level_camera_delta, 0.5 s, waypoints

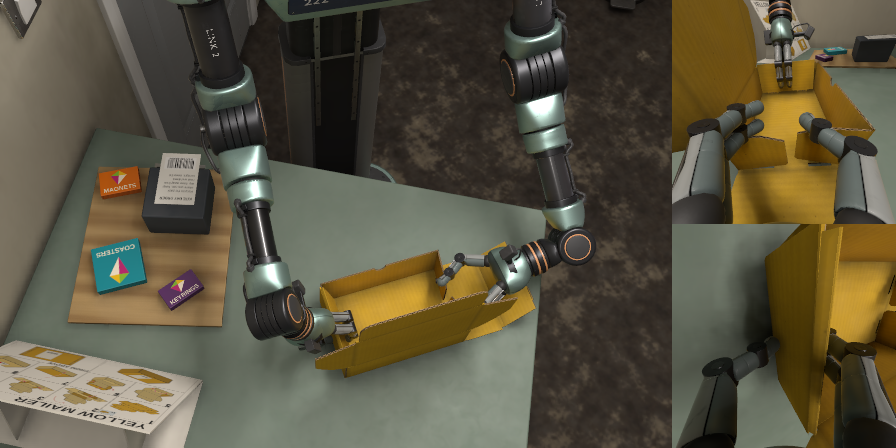R 11 1250 385, 40 91 13, 87 -42 27, 20, tips 0 -13 142, 12 25 146, -12 24 146. L 219 1196 451, -92 23 -31, -29 14 95, 38, tips 0 25 144, 12 -30 147, -12 -30 147. Base. Camera 1278, 1 90 44, 100 -1 0

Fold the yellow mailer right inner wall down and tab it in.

R498502499500500501480t500511496i500487497m500481495 L499506504502500500505t500505501i500500500m500501500 B500500500
